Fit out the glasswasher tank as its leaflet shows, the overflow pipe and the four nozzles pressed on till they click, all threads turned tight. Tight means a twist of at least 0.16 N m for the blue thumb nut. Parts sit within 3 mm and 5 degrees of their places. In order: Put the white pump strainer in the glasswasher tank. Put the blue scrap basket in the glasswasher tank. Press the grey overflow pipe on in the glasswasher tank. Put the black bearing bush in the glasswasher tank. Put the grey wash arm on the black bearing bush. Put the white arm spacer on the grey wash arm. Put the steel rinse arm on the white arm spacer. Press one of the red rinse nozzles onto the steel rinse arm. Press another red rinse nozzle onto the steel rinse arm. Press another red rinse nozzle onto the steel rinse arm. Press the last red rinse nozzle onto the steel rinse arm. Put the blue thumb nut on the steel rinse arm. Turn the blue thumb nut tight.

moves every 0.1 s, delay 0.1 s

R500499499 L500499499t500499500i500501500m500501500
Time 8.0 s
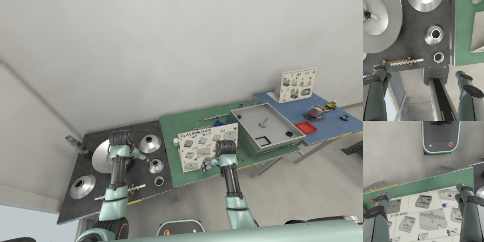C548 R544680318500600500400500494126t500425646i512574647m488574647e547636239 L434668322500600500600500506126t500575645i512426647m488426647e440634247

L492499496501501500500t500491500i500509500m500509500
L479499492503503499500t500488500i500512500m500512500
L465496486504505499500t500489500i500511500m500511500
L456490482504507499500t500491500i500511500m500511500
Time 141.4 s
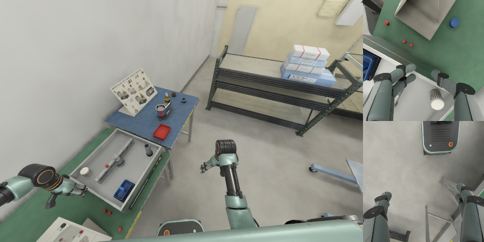C548 R544680318500600500400500494126t500425646i512574647m488574647e548636240 L367678286501600496400501501031t500524645i512477646m488477647e362582218

L495518495502518500500
L497521494502518500500
L504527494502514501500
L511533492502510501500
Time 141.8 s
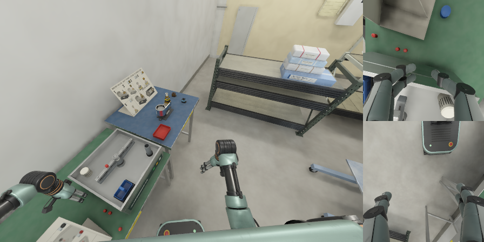C548 R544680318500600500400500494126t500425646i512574647m488574647e548636240 L365687285501600499404501527031t500524645i512477646m488477647e367593214

L519539490
L523541489
L523539490
L520534491
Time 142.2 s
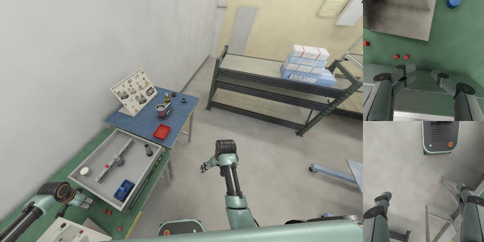C548 R544680318500600500400500494126t500425646i512574647m488574647e548636240 L373704281500600500406500533031t500524645i512477646m488477647e382611210

L515525493
L510516495
L506509497500501500500
hold
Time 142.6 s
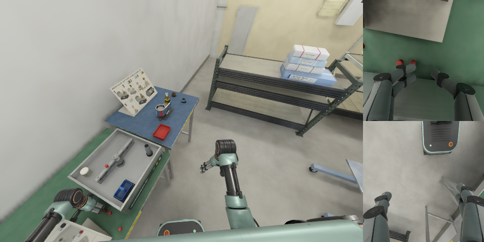C548 R544680318500600500400500494126t500425646i512574647m488574647e547636240 L378714278500600500406500533031t500524645i512477646m488477647e389618210

hold
hold
hold
L504505497t500499500i500501500m500502500
L508512495t500495499i500504499m500504499
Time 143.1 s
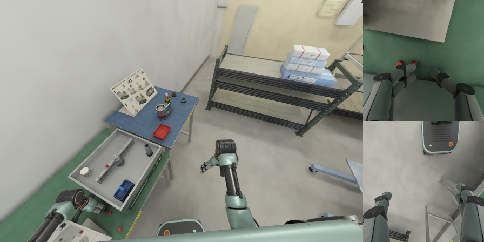C548 R544680318500600500400500494126t500425646i512574647m488574647e548636240 L379716278500600500406500534030t500524645i512477646m488477647e390618210

L510515495t500499500i500501500m500502500
L510515495t500495499i500504499m500504499
L508512496t500501501i500499501m500499501
L505508497m500498500
